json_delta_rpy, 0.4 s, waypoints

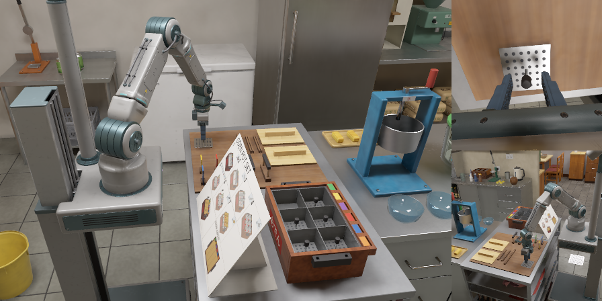R 349 434 58, 0 0 -100, -7 -100 0, 42. Base. Camera 228 -1004 859, 13 84 -52, 99 -15 1

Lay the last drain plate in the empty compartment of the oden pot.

{"arm": {"position": {"x": 0.2, "y": 0.6, "z": 2.4}, "grip": 0.00}, "base": {"forward": 0.1, "left": 0.0, "turn_left": 0.0}}
